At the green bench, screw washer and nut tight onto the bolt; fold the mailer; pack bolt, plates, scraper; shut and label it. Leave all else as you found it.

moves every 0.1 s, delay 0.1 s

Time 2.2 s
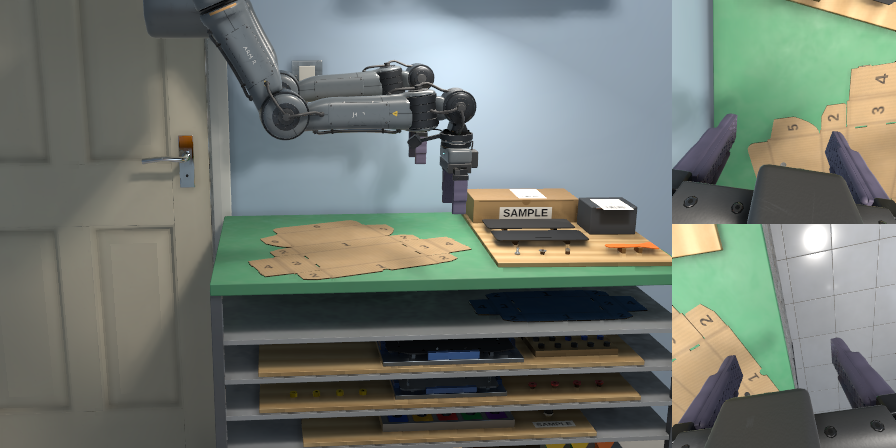C515 R566609688500600500507500400094e476557677 L558604803500600500507500400094e467557798

hold
R500497500 L500497500
R500491500e500491500 L500491500e500491500
R500484500e500482500 L500484500e500482500
R501483500e500480500 L501482500e500480500
R500488500e500486500 L500488500e500486500
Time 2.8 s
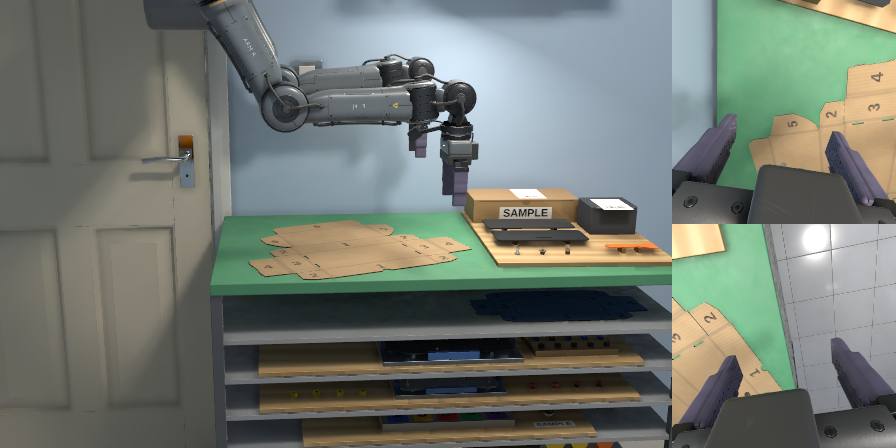C515 R566604688500600500507500400094e476553677 L558599803500600500507500400094e467554798

L499495500
hold
hold
hold
hold
R481507502500500500460 L479505499500500500460
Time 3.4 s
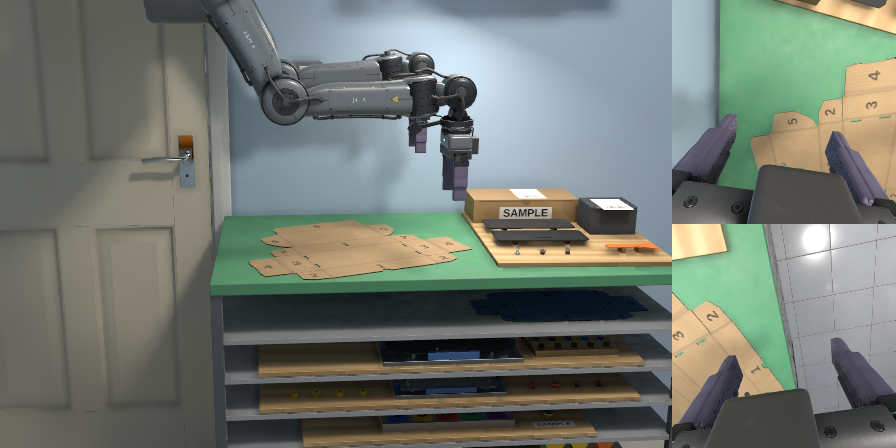C515 R566602688500600500507500400094e476550677 L558597803500600500507500400094e467550798

R461514504500500500460 L458511498500500500460
R450519504500500501460 L446517497500500501460
R454517505500500500500 L451514497500500500500
R458516505 L454512497
R455517505500500500460 L451514498500500500460
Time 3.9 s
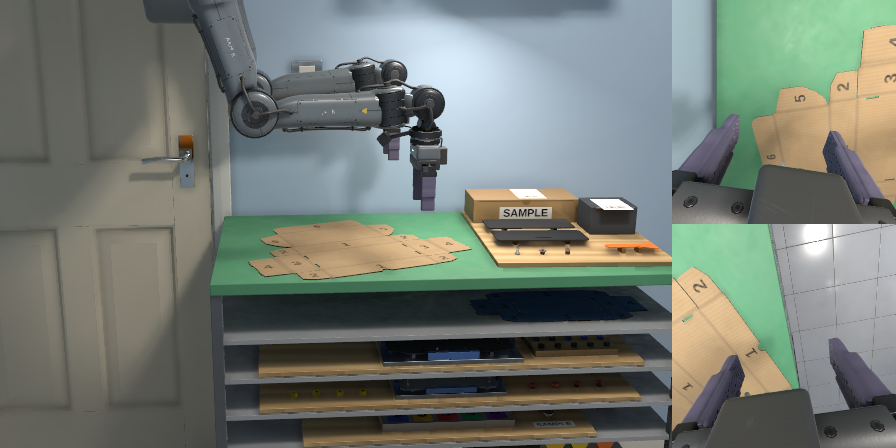C515 R548609690500600500507500400083e458557675 L538602802500600500507500400081e447557797

R454517505500500500462 L450514498500500501463
R458516505 L451513497
R475510503 L452513497
R492503501 L456513498
R501499500 L474508499
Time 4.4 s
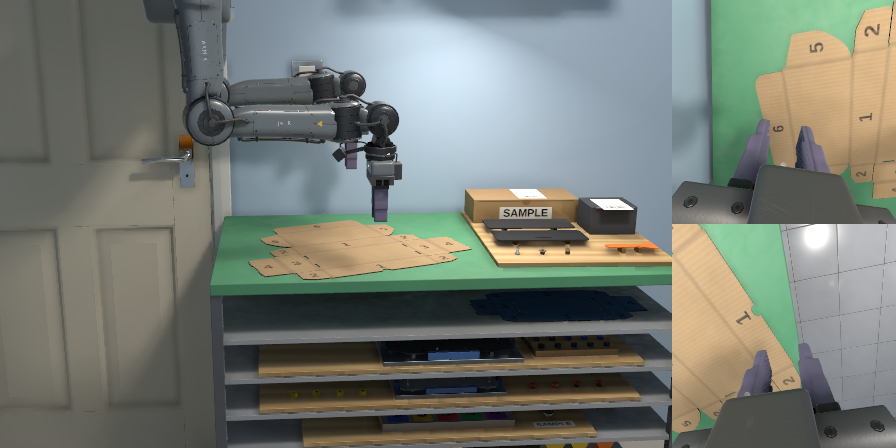C515 R526617692500600500507500400031e438559671 L510610801500600500507500400030e420559795

hold
L500500500
hold
hold
B500497503
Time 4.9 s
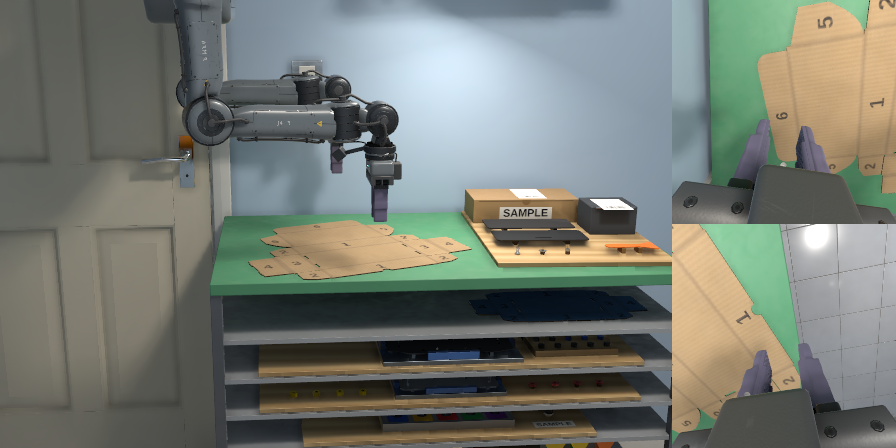C515 R526617692500600500507500400031e438559671 L504612801500600500507500400030e413558795

B501492508
B502487514
B503482519
B503476524
B504471530
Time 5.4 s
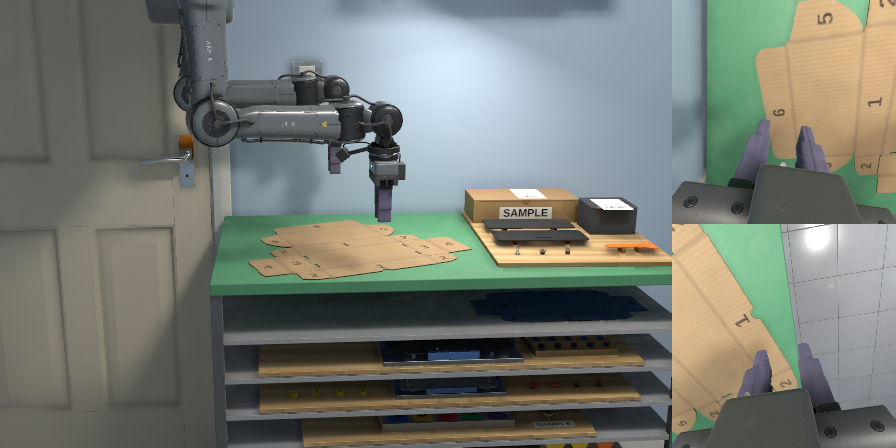C515 R529617691500600500511500401031e442559667 L502612799500600500511500401030e412558789

B505466535
B506462540
B507458544
B508453549
B509449553
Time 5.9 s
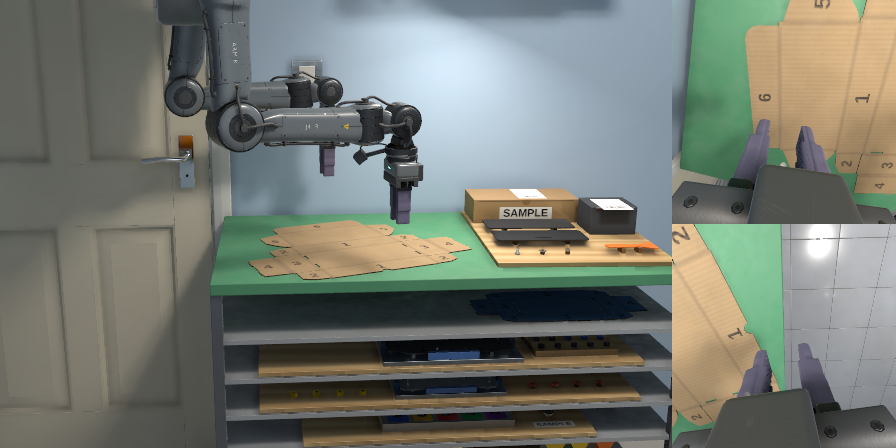C515 R539617688500600500525500403031e456559651 L497612791500600500524500403030e409558768

L501500499 B510446557
B511443560
B511439564
B512436567
B512435569
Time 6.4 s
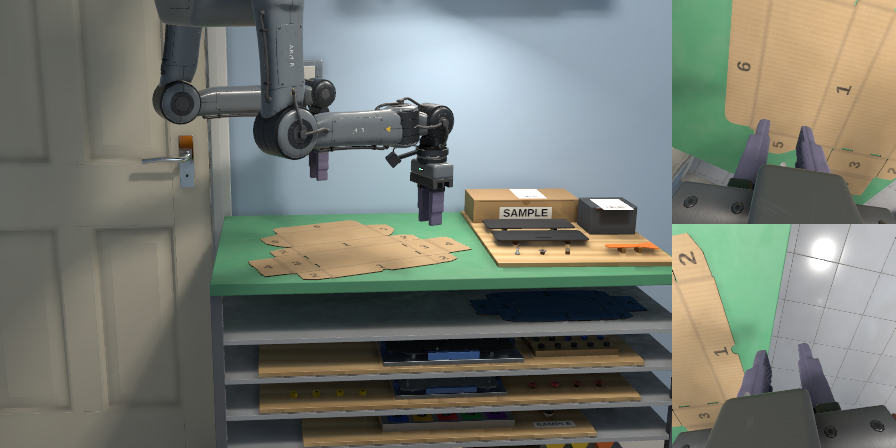C515 R555617685500600500546500411031e483559631 L492612776500600500546500411030e411558734

B513433571
B513431572
B513429574
B514429575
B514429575
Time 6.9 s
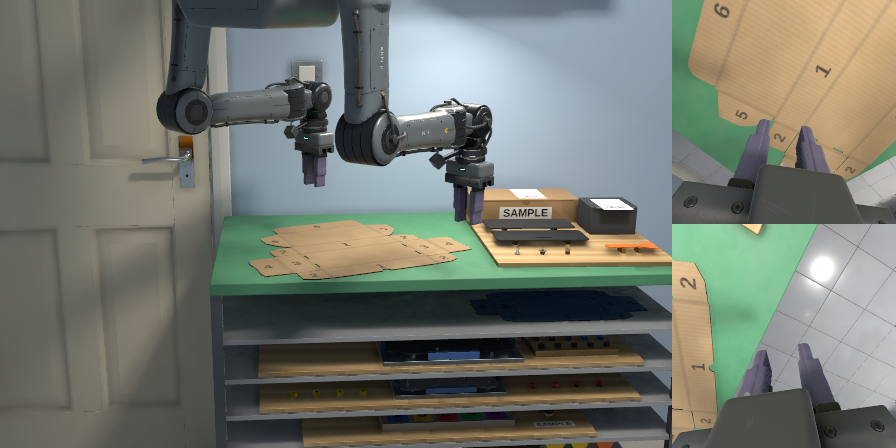C515 R576617686500600500568500427031e521559614 L490612756500600500568500427030e424558694

B514428575
B514428575
B514429574
B513431573
B513433572
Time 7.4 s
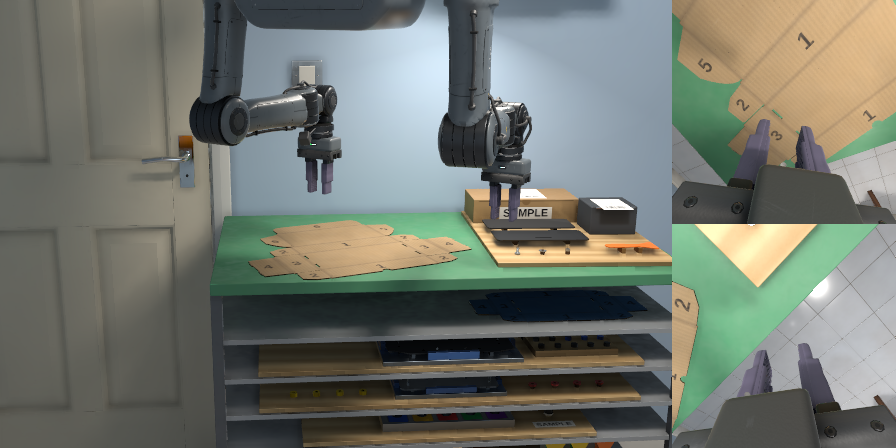C515 R596617694500600500586500449031e564559609 L494612736500600500586500449030e448558658

B513435569
B512437566
B511439563
B510442561
B509446557
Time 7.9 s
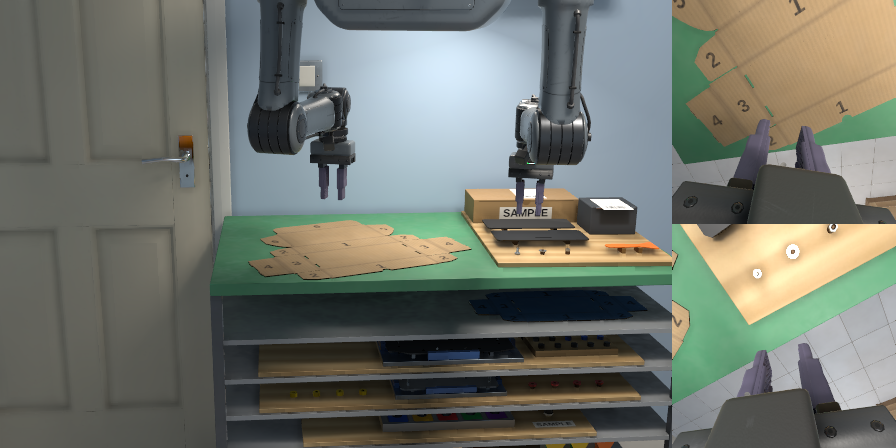C515 R612617706500600500596500474031e603559616 L502612720500600500596500474030e479558633

B509450553
B508453549
B507457545
B506462540
B505467535
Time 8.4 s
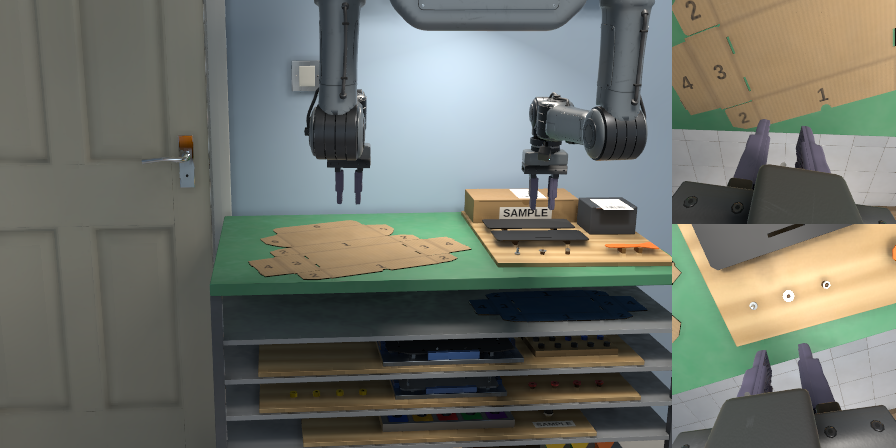C515 R622617718500600500600500494031e631559628 L511612710500600500600500493030e505558619

B505471530
B504476525
B502481519
B501487514
B501492509
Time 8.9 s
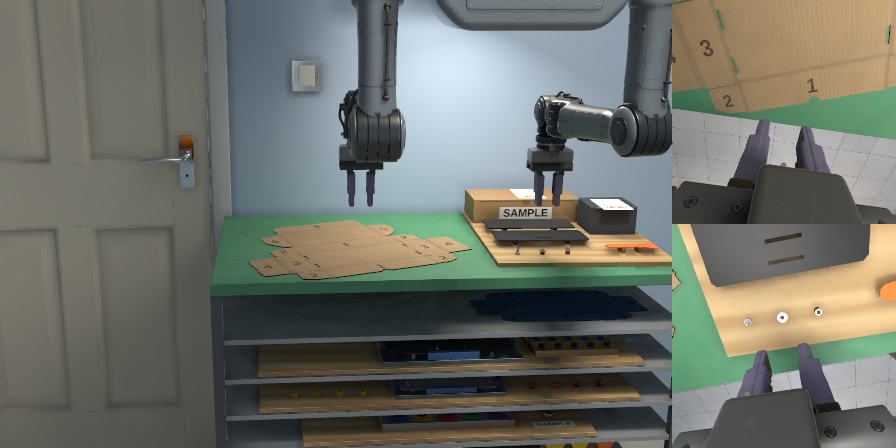C515 R626617725500600500600500504031e645559636 L517612705500600500600500504030e521558614

hold
hold
hold
hold
hold
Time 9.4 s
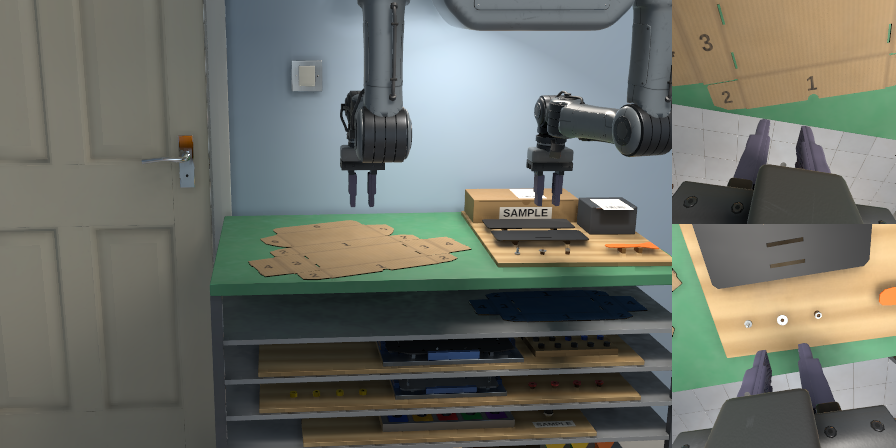C515 R626617726500600500600500506031e646559637 L517612704500600500600500506030e523558614

R500522501
R499544502
R498552502
R499548502
R500529501
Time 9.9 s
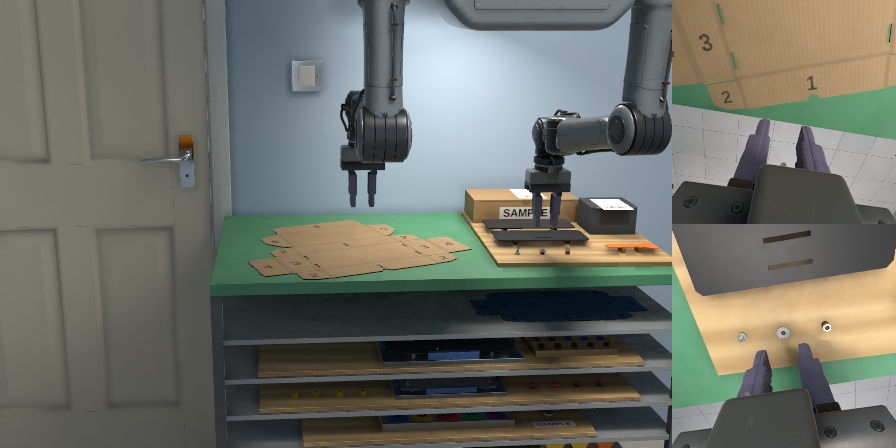C515 R626632726500600500600500506031e644559640 L517612704500600500600500506030e523558614

R500509500
hold
hold
R500507500
R500514500
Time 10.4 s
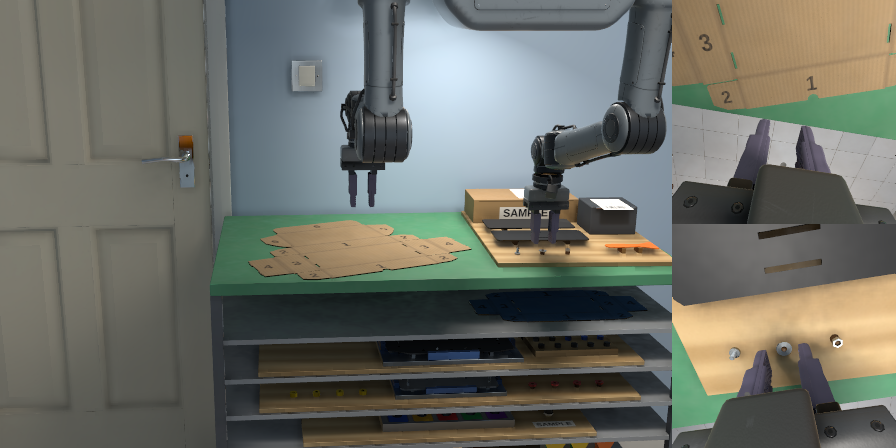C515 R626640727500600500600500506031e642559641 L517612704500600500600500506030e523558614

R500515500
R500512500
R500507500
hold
hold
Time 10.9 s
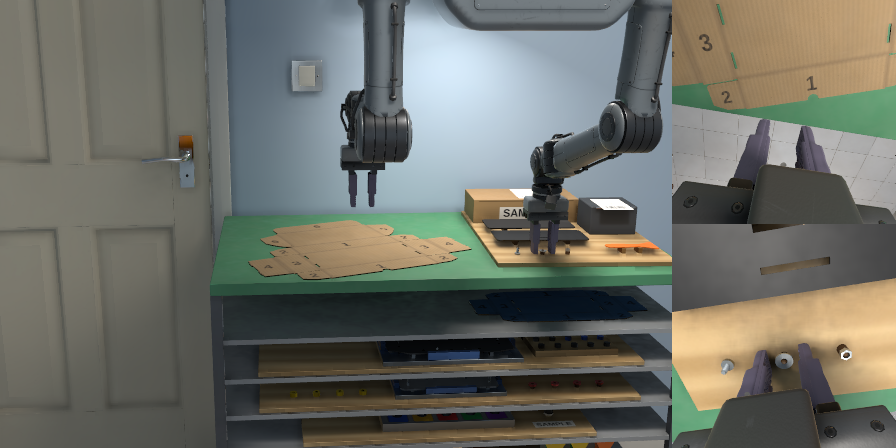C515 R626646726500600500600500506031e642559643 L517612704500600500600500506030e523558614

hold
R500500500500500500497
hold
hold
R500500500500500500497
hold
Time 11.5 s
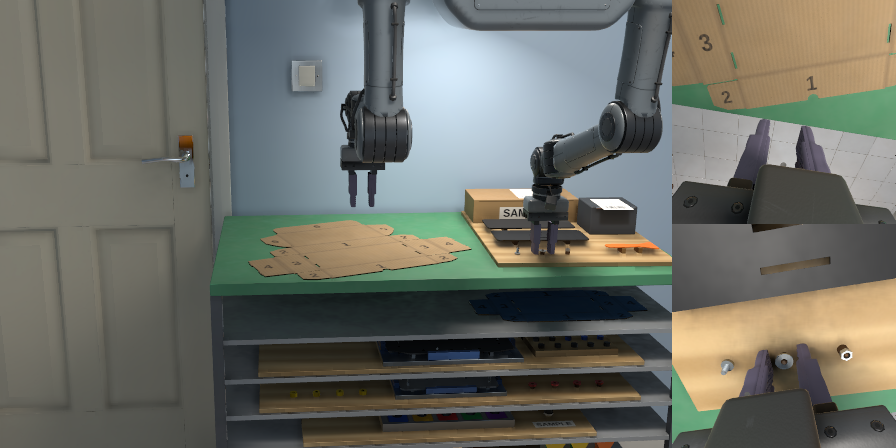C515 R626646726500600500600500506025e642559643 L517612704500600500600500506030e523558614

R500500500500500500497
hold
R500500500500500500497
hold
R500500500500500500497
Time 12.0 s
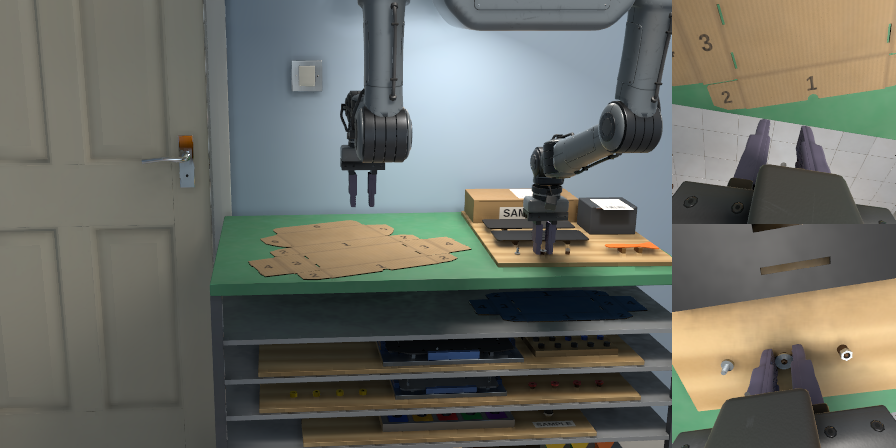C515 R626646726500600500600500506018e642559643 L517612704500600500600500506030e523558614

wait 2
R499494500
R497482500
R490480500
R479487499
R470494499
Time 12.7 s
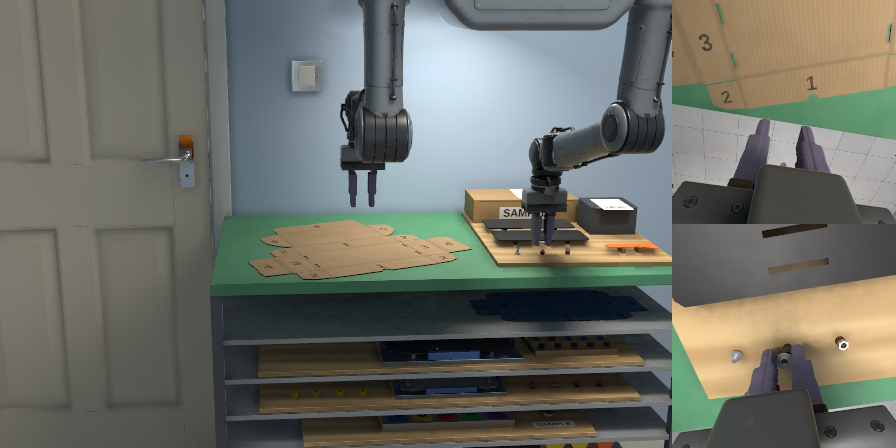C515 R624640727500600500600500506018e642559642 L517612704500600500600500506030e523558614

R468497499
R475498499
R488499500
hold
hold
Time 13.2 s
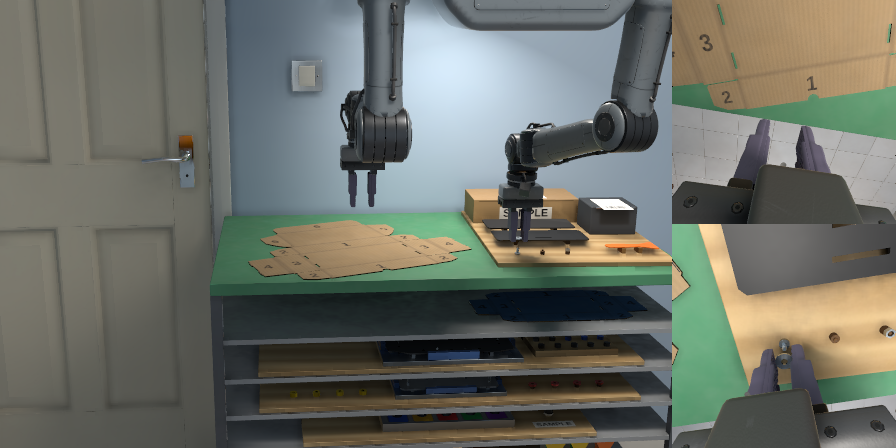C515 R611638726500600500600500506018e639559644 L517612704500600500600500506030e523558614

hold
R500509499
R500517499
R500515500
R500509501
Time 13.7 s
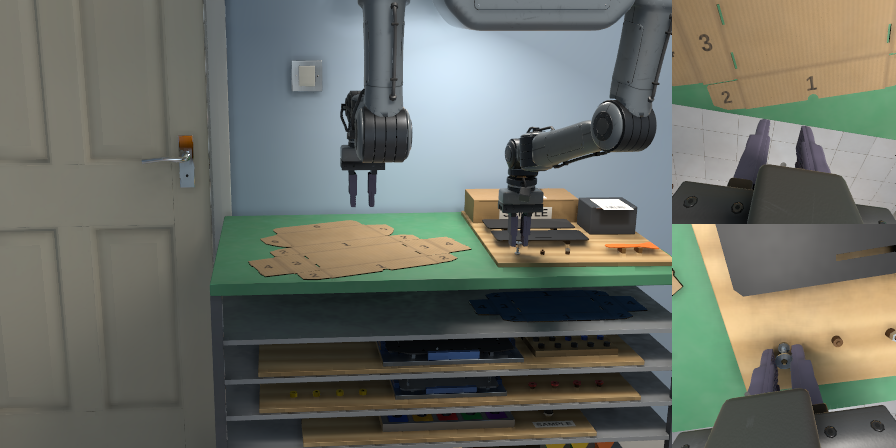C515 R611641726500600500600500506018e638559645 L517612704500600500600500506030e523558614

R500507501
R500507500
R500506500
R500506500
R500504500
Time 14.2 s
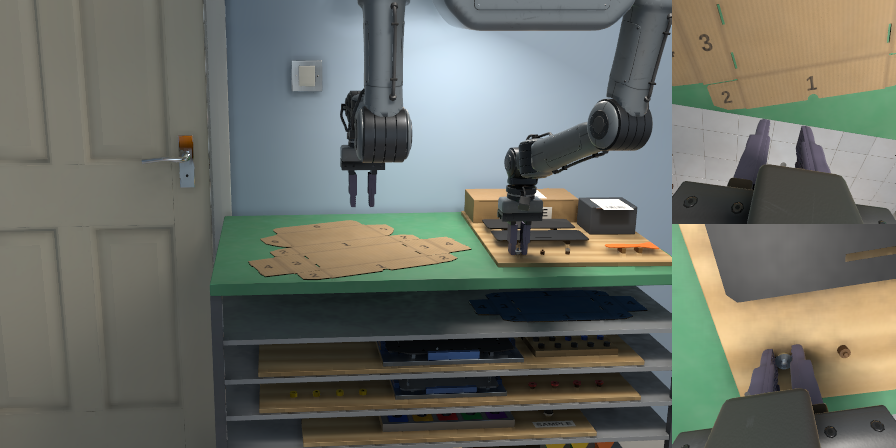C515 R611647726500600500600500506018e637558646 L517612704500600500600500506030e523558614

hold
hold
R500503500500500500510
hold
hold
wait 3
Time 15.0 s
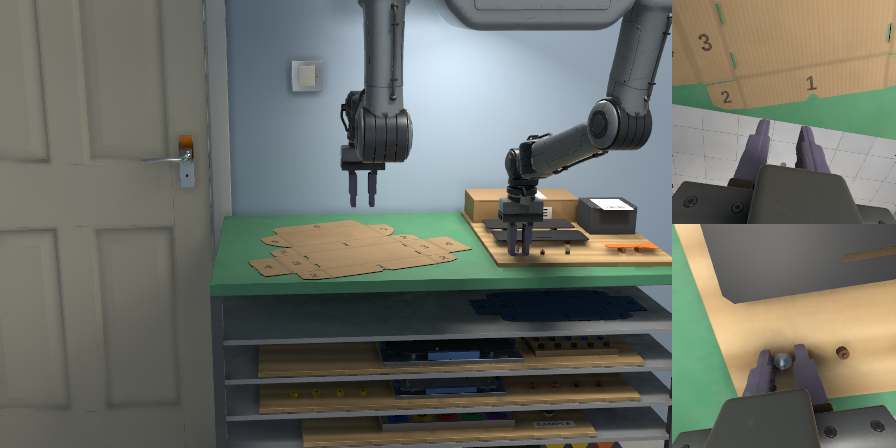C515 R612647726500600500600500506027e637558647 L518612704500600500600500506030e523558614

R497497499
R497485499
R506478500500494500500
R519482501500483500500
R530489501500472500500
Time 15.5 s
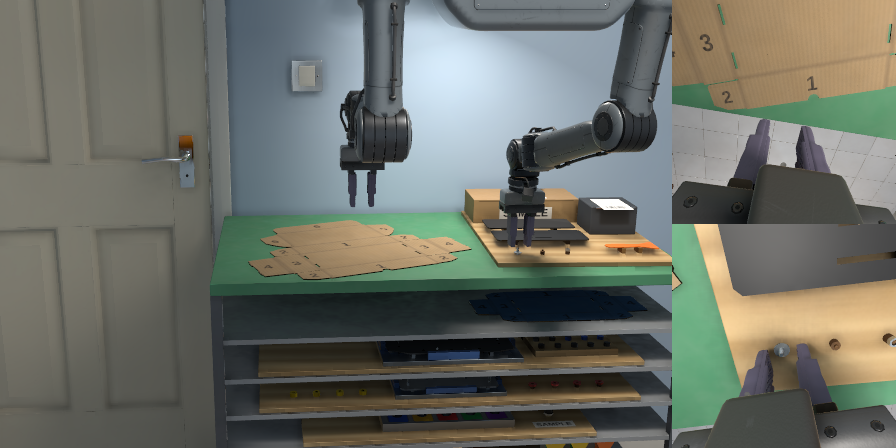C515 R613640726500600500599500514028e639559644 L517612704500600500600500506030e523558614

R536494501500465500500
R539498502499463500500
R539502502499462500500
R536505502500464500500
R531507501500469500500
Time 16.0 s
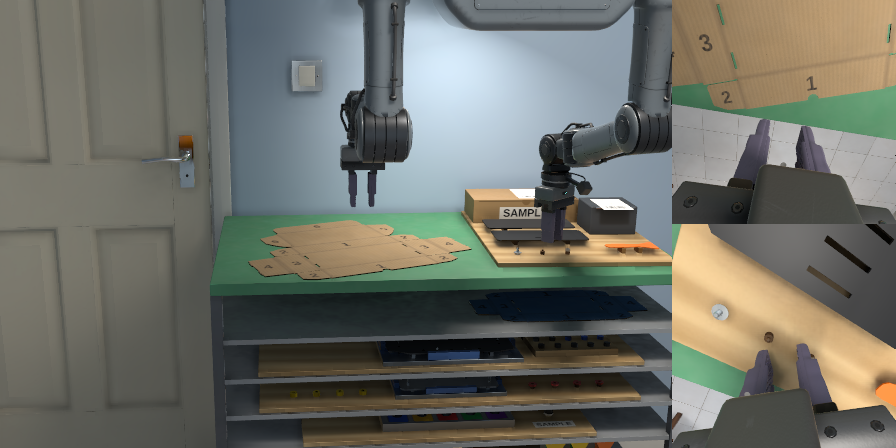C515 R633639727500600499569500573028e648559642 L517612704500600500600500506030e523558614

R522510500500478500500
R511515500500490500500
R503513500
R500506500
hold
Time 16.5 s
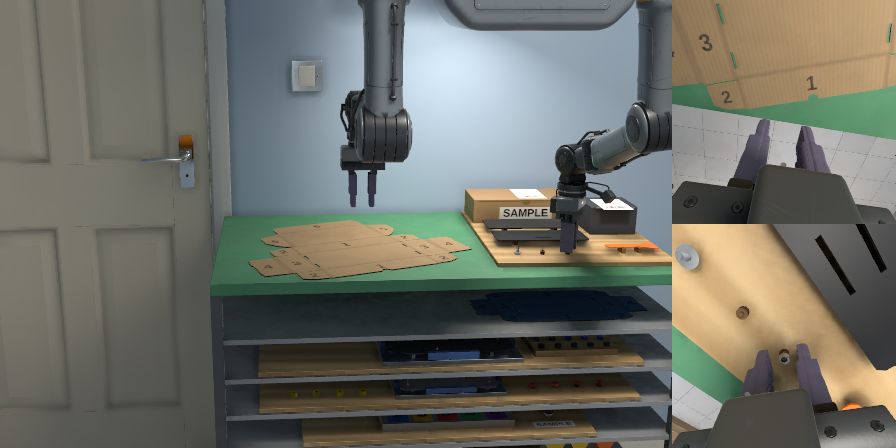C515 R641645727500600499547500588028e655559645 L517612704500600500600500506030e523558614

R500500500
hold
R500500500500500500497
R500500500
hold
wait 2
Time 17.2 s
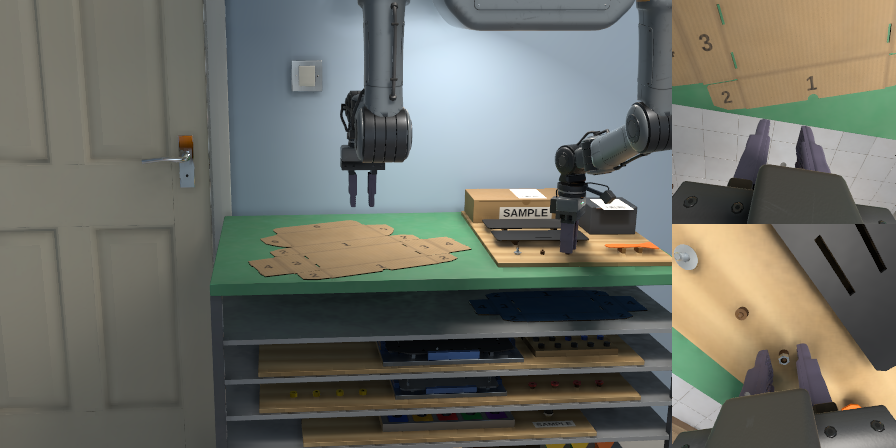C515 R641645727500600499547500588026e655559645 L517612704500600500600500506030e523558614

R500500500500500500497
hold
R500500500500500500497
hold
R500500500500500500497
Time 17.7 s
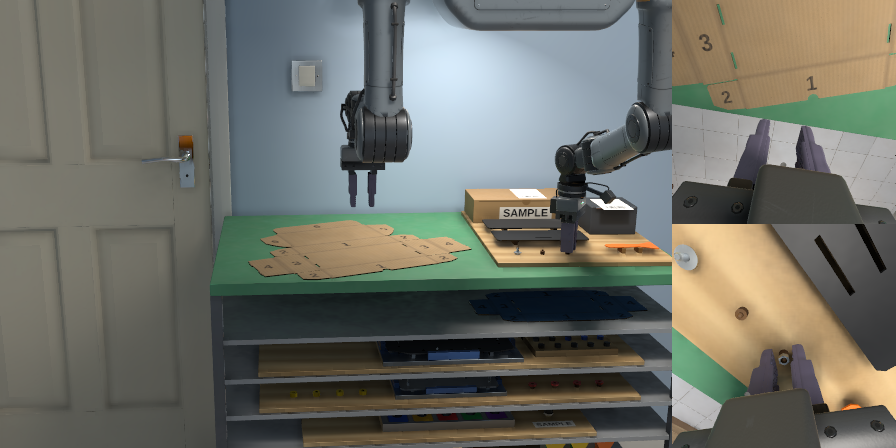C515 R641645727500600499547500588019e655559645 L517612704500600500600500506030e523558614

hold
R500500500500500500497
hold
R500500500500500500497
hold
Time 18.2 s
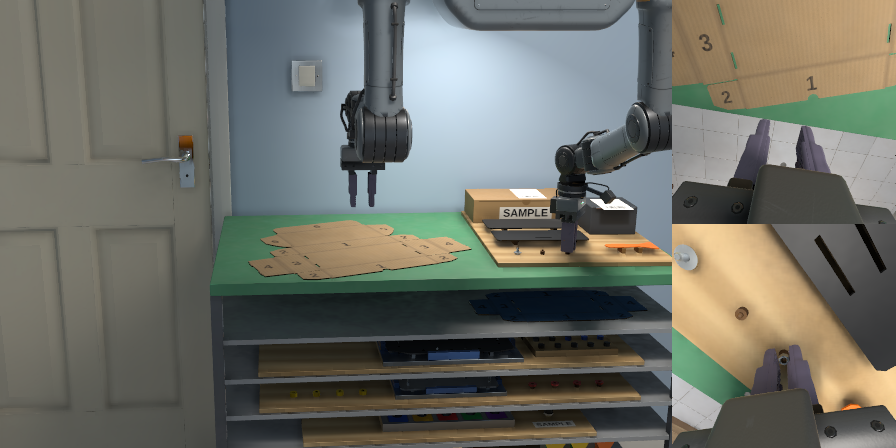C515 R641645727500600499547500588010e655559645 L517612704500600500600500506030e523558614

R500500500500500500497
hold
hold
R498494500
R495483500500499500500
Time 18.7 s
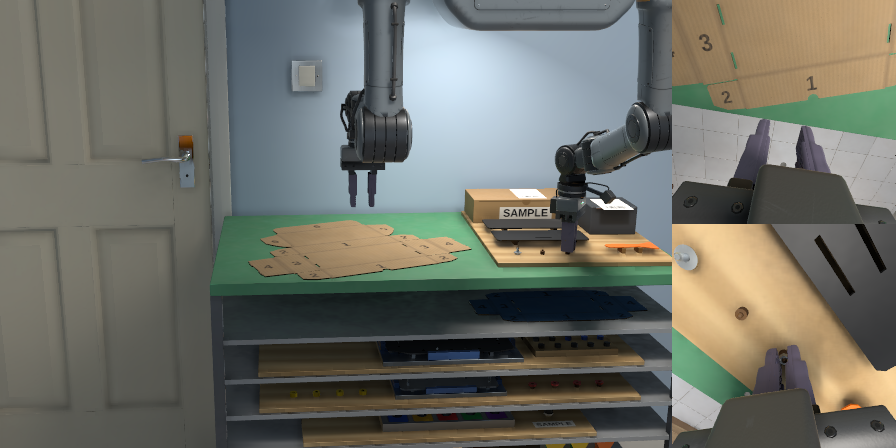C515 R641645727500600499547500588010e655559645 L517612704500600500600500506030e523558614

R484480500500489500500
R468487500500474500500
R456493499500465501500
R452495499500462501500
R455497498500464500500
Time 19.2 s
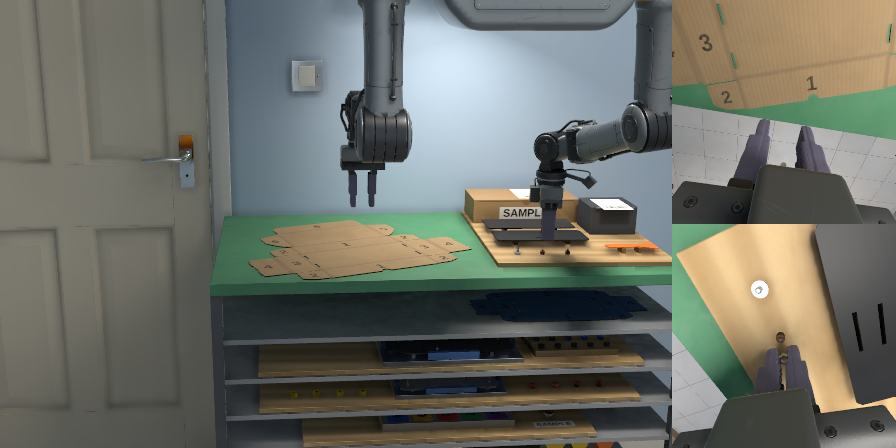C515 R625637727500600500508500600010e653559646 L517612704500600500600500506030e523558614

R461500499500469500500
R474502500500479501500
R489501500500491501500
hold
hold
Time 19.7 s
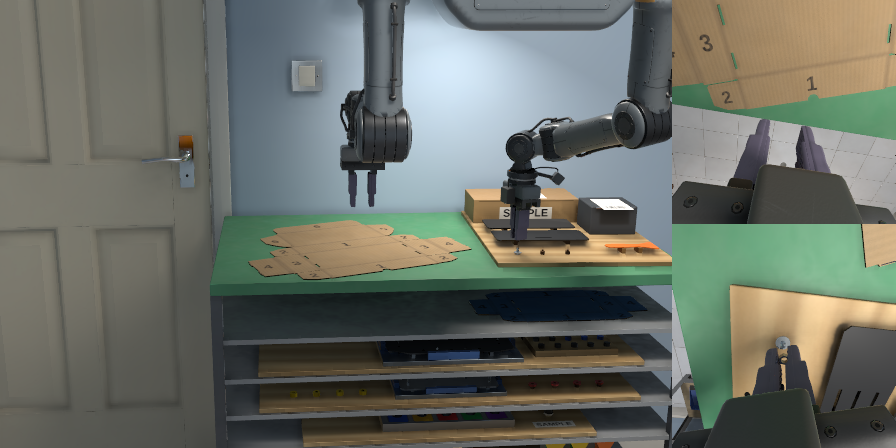C515 R611637726500600500468500595010e652558653 L517612704500600500600500506030e523558614

R499500500
R499503500
R500508500
R500511500
R500511500
